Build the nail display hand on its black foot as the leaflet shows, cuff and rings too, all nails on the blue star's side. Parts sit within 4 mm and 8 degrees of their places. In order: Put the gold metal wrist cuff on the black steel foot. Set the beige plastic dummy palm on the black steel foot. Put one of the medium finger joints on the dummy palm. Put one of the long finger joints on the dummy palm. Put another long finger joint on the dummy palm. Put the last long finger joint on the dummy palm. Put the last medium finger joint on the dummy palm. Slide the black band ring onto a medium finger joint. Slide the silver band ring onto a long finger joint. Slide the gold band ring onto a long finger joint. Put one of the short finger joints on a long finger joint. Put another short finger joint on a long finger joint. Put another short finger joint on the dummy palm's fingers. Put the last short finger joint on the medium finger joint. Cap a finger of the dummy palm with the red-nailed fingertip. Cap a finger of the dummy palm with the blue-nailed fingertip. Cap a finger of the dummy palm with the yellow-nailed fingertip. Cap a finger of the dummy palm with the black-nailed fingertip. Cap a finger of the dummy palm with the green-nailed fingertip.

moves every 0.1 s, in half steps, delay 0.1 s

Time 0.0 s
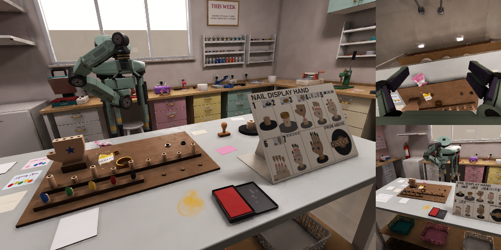C519 R413527507500600500598500518120e335509521

hold
R500496500
R500484500e500482500
R500466500e500466500
R500452500e502454501
R500450500e504456501
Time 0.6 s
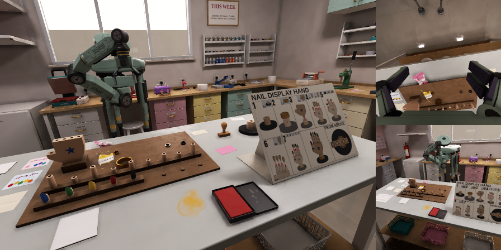C519 R413522507500600500598500518120e335506521

R500450500e503456500
R500456500e500458500
R500460500e500458500
R500460500e500458500
R500462500e498460499
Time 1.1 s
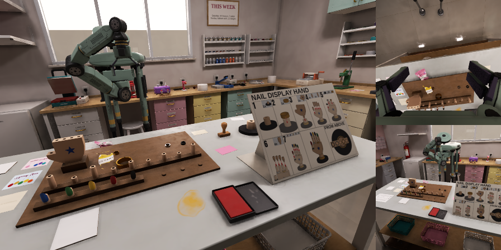C519 R413509507500600500598500518120e336494521

R500470500e496462499
R500484500e496476499
hold
hold
hold
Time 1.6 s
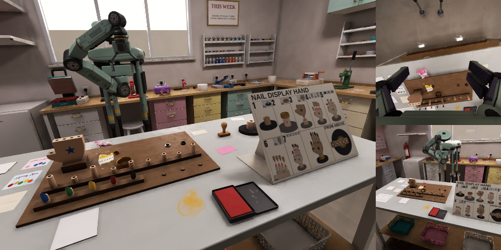C519 R413504507500600500598500518120e335486521

hold
hold
B502502501
B506505503
B511510506
B516515509
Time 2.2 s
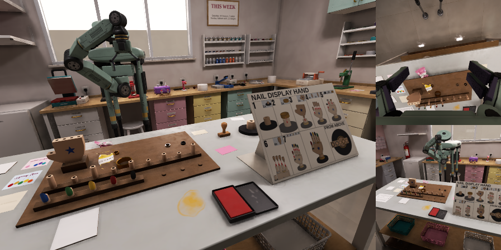C519 R415504506500600500598500518120e336487520

B522521512
B526525515
B531529518
B534532520
B537535521
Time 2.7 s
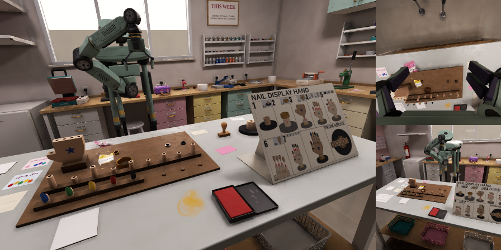C519 R437504499500600500597500524120e356487510

B540539523
B544542525
B545543526
B546544526
B546544526
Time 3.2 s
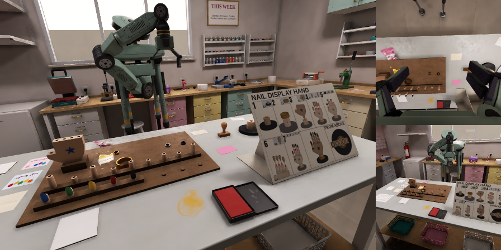C519 R476504488500600500595500532120e392487492

B548546527
B547545527
B545543526
B543541525
B540539523
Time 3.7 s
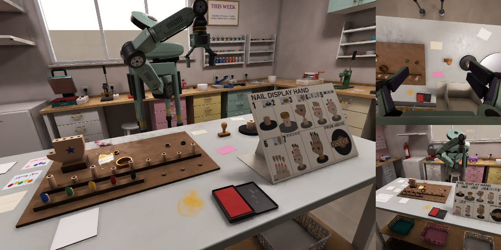C519 R519504481500600500591500542120e436487477

B538537521
B534533519
B531529518
B527525516
B523521513
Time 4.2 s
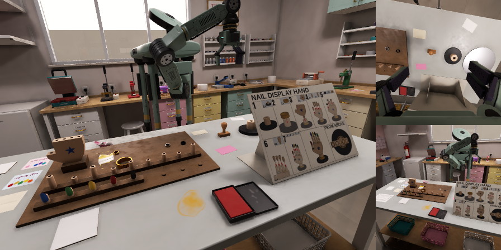C519 R551504478500600500588500548120e470486468

B517516509
B512512507
B507507504
hold
hold
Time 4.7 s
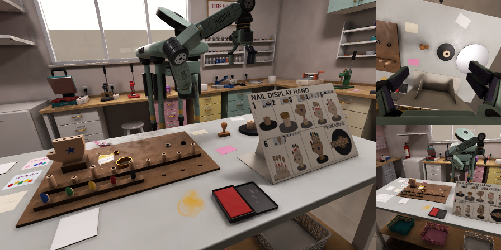C519 R564504478500600500586500551120e486486465

hold
hold
hold
hold
R504500483498508499500
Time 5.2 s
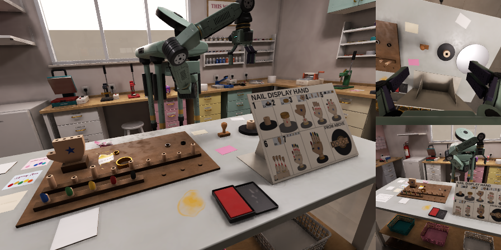C519 R564504478500600500586500551120e486487465

R512500467500518497500
R515502452501526496500
R518502444499534494500
R518502444497536493500
R517504448499536492500
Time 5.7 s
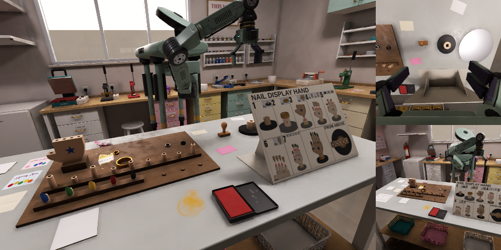C519 R567504467503600499595497530120e486486465

R514504449500536493500e501506496
R515504452500536493500e503506495
R515506454500536493500e502504497
R514506456500538493500e501502498
R514506456500538493500e502504497
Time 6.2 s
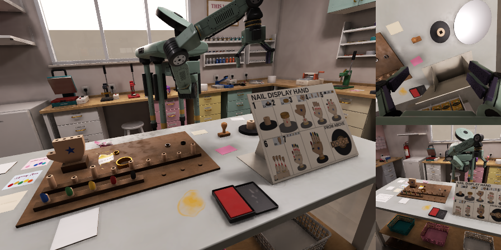C519 R571506454509600498600491497120e486487464

R513506458500536493500e507514490
R512506459501534491500e507522483
R513506460503536492500e507516487
R513506460503536492500
R513508460503536492500
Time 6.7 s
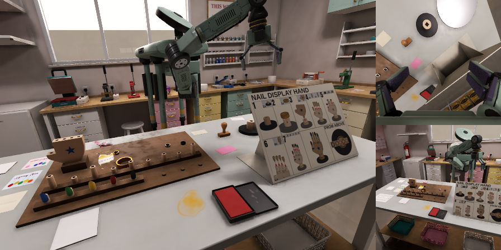C519 R575507443514599496592485463120e488490461

R512508462503536492500
R511508461503536492500e510522485
R512508462504536491500e512526484
R513510460506536492500
R512508462506536492500
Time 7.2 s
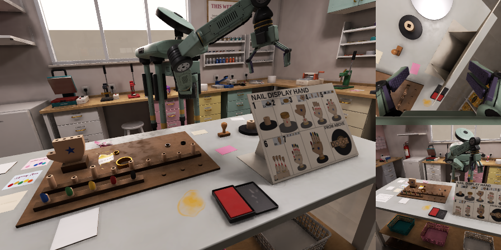C519 R578510432520598494573481434120e491494459

R511508464504536491500
R511512461506536492500
R512512459506534492500
R512510462507534490500
R512510462507534490500
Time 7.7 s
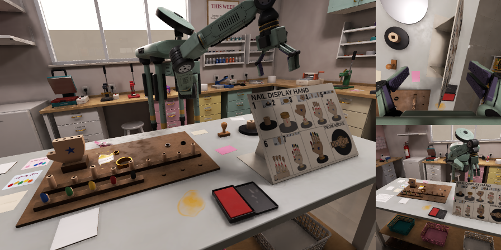C519 R581512422525597493546482413120e493495458

R513512460507536490500
R513512460507534490500
R512514459509534491500e513518489
R513514458509534491500e518528486
R514516456509536491500e518524488
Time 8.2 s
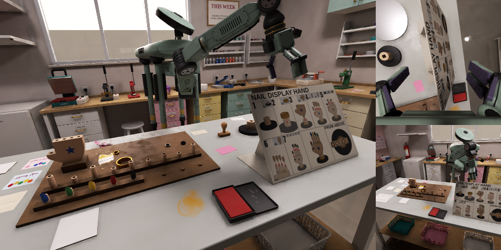C519 R585516411530595492514487402120e496498457

R514518456510534490500
R514518453510534490500
R516518450510534490500
R517520448510534490500
R517524446510534490500
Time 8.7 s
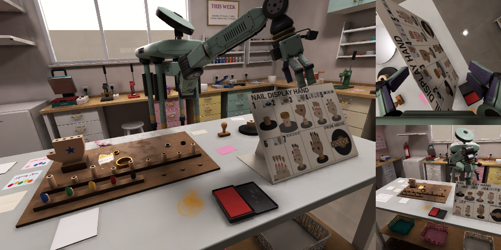C519 R589520398536593490481497402120e502503454

R514520453507526493500
R512514467503518495500
R506510485501508496500
R502510494
R498508499500500500500
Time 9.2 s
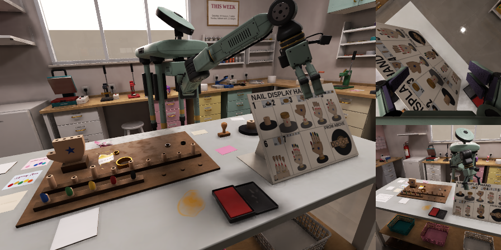C519 R592525390539591489464504407120e509506454

R500504500
hold
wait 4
B500498499
B499494497
B499488494
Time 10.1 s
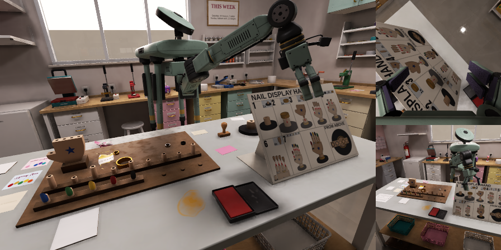C519 R591526389539592489464504407120e508506453

B499481491
B499475489
B498470486
B498466484
B498463482
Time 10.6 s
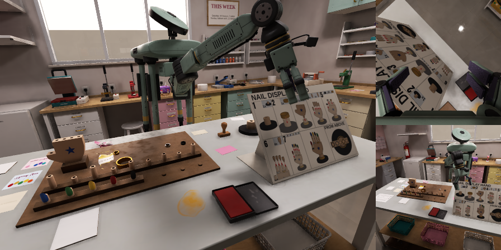C519 R575526380538592487461504408120e493506447

B498461482
B497459481
B497459481
B497459480
B498462482
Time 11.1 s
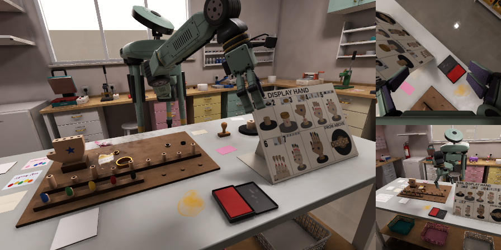C519 R541526364537592485455504411120e464506436

B498465484
B498469486
B498474487
B499481490
B500487493
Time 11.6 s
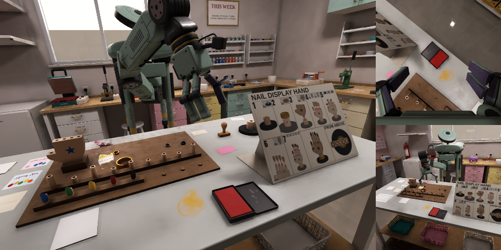C519 R511526352537591483449504414120e439506429

B500493497
hold
hold
hold
hold
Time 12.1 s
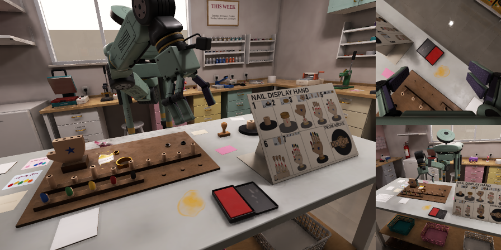C519 R505526350536592482448504414120e434506427

hold
hold
hold
R484500506499498502500
R465502514499494504500
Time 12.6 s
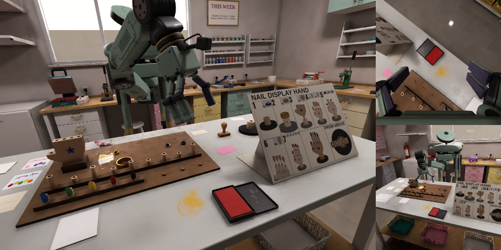C519 R505526350536592482448504414120e434506427

R438502525500488507500
R417504534499484509500
R402504538498478513500
R395504540498474516500
R394504542500472517500
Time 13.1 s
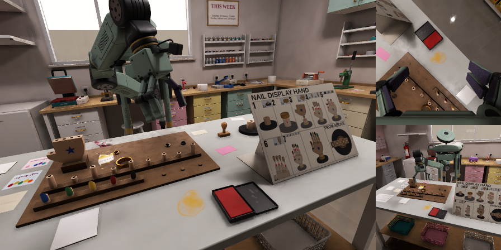C519 R485527358530594485461497408120e416506430

R394506542502470518500
R394506542502468518500
R391506543502466518500
R394504542502468518500
R391504543503468520500
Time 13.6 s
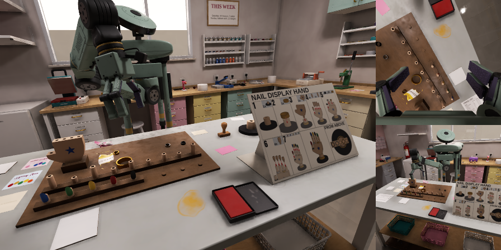C519 R456528369518598490489492401120e396506438

R394504542506468516500
R397504542506468516500
R395506540507470515500
R397508542505472513500e450488553
R404520537505478511500e452490554
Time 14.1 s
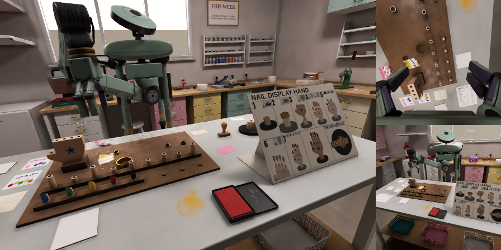C519 R428529380506600497519496402120e381507449

R422528530506482509500e461504541
R450536518505488506500e474514523
R480534508502494504500
R496524502
R500512500
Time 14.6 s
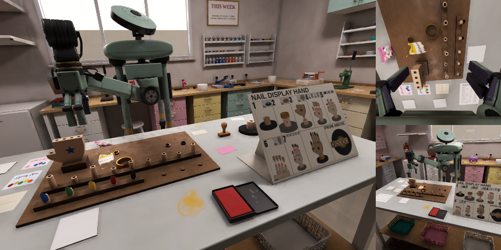C519 R414537386500600500531500405120e371508459

R500506500
R500504500
hold
hold
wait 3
R508512506500490500460e498492506
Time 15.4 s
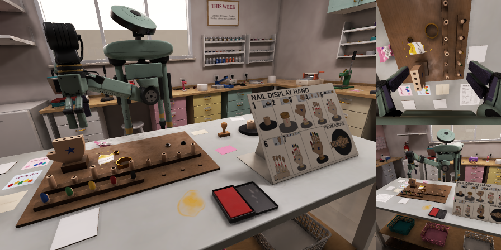C519 R414538386500600500530500405120e371509459

R516522512502480501460e497486510
R523528516502474501460e495498507
R524532517501468498463e492516501
R523532516501464498500e492522497
R521526515500466500500
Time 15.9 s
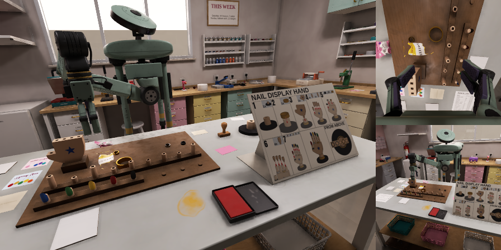C519 R418544389500600501548501412096e370509460

R522526513502464501500
R520526514503464500500
R520526514503464500500e497506500
R520526514501466498500e500488507
R520524514501466498500e500494503
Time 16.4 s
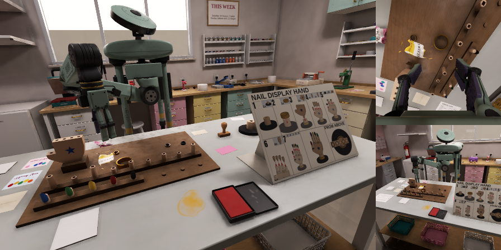C519 R424552393499600502574502433076e369513459

R520526514503464500500
R521526512502464501500
R520526514500464500500
R520530514501464498500
R516532512503466500500
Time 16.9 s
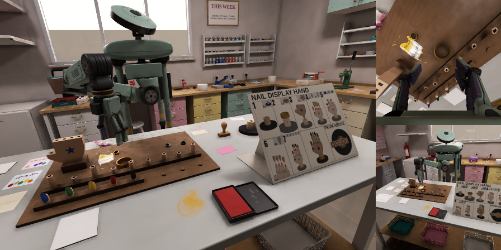C519 R429558397498600503592502461076e368515459

R516538512503464500500e500508497
R513542509501466498500e499494504
R508538506501474498500e498498503
R503532502501484498500
R502522501
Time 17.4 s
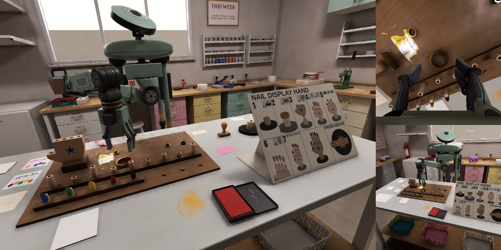C519 R433568399498600504600502490076e368517458

R500514500
R500508500500500500500
hold
R500502500
hold
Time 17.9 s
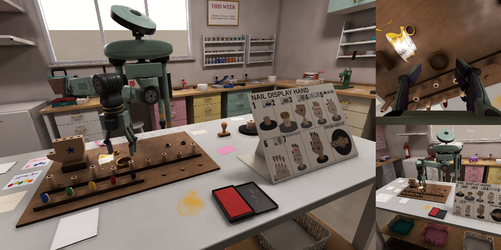C519 R433572399499600504600502494076e368519458

hold
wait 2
R499512502
R499528502
R500542500
R500546500
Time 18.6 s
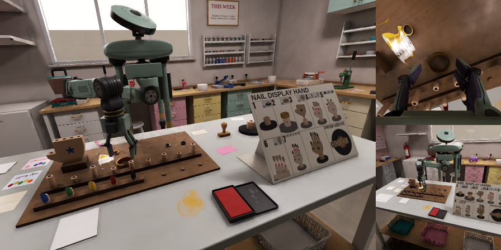C519 R433576400499600504600502494076e367521458

R500538500
R500526500
hold
hold
R500500500
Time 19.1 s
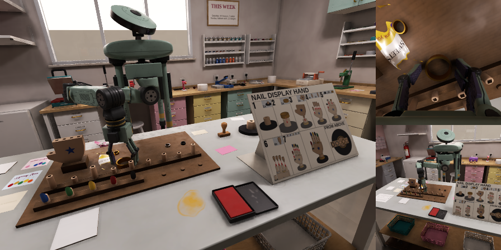C519 R433583400499600504600502494076e367525457

hold
hold
hold
hold
hold
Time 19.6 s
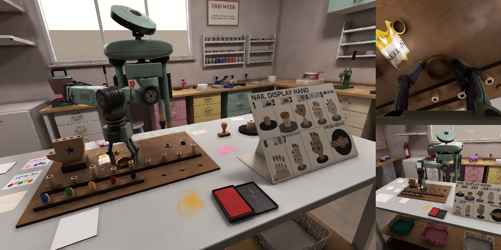C519 R433583400499600504600502494076e367525457

hold
hold
hold
hold
hold
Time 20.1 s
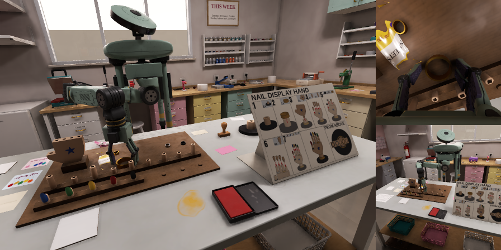C519 R433583400499600504600502494076e367525457

hold
hold
R500500500500500500460
R500500500500500500460
R500500500500500500460
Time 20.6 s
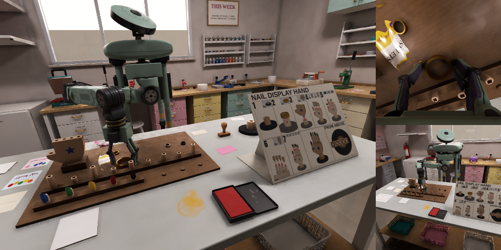C519 R433583400499600504600502494073e367525457

R500500500500500500460
R500500500500500500460
R500500500500500500490
R500500500500500500490
R500500500500500500490
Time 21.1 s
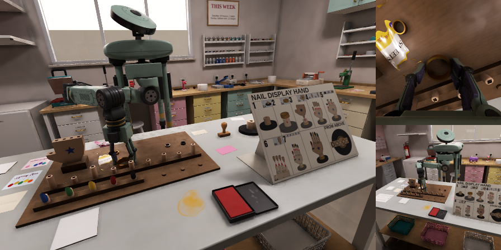C519 R433583400499600504600502494057e367525457

hold
hold
hold
hold
hold
hold
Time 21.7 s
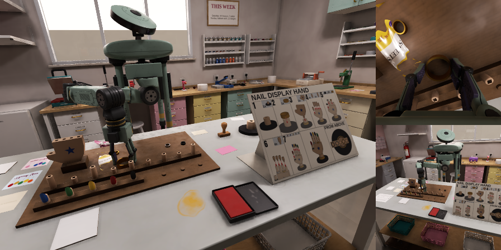C519 R433583400499600504600502494057e367525457

hold
hold
hold
hold
hold
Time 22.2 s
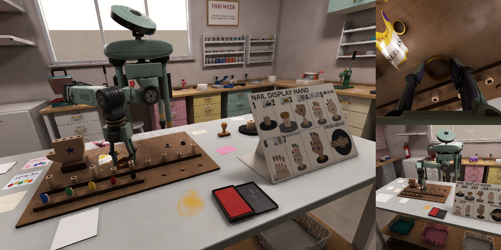C519 R433583400499600504600502494057e367525457

hold
hold
hold
hold
hold
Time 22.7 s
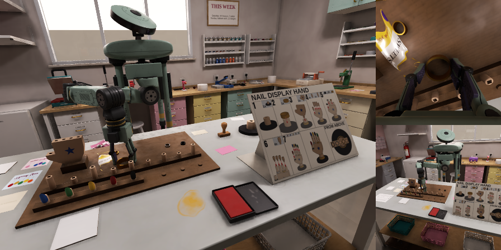C519 R433583400499600504600502494057e367525457

hold
hold
hold
hold
hold
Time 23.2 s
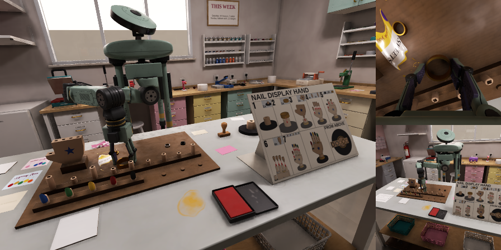C519 R433583400499600504600502494057e367525457

hold
hold
hold
hold
hold
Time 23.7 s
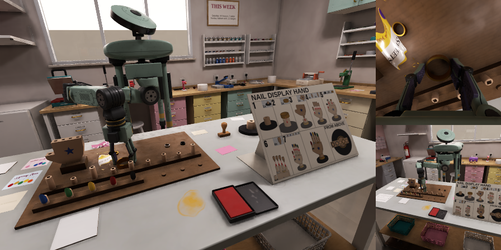C519 R433583400499600504600502494057e367525457

R500492500
R502482501
R515464506500504500500
R531448515500508500500
R558448529499510502500
